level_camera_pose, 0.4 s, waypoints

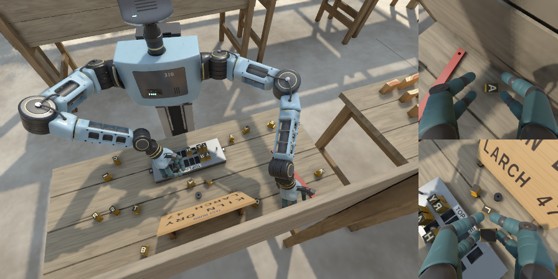R -143 816 370, 50 84 -19, -34 -1 -94, 7, tips 19 -14 129, 19 10 127, -19 20 131, -19 -20 130. L 341 846 244, 46 84 -29, -53 0 -85, 41, tips 19 29 131, 19 -29 131, -19 -29 131, -19 29 131. Base. Camera 1791, -1 84 55, 100 1 0
R464704343550584481466499406007t500500500i500500500m500500500r500500500 L585712311546584471447500415041t500500500i500500500m500500500r500500500 B500500500

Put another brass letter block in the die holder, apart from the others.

R479704366552584516529500404007m500490497r500510497 L585712311546584471447499415041
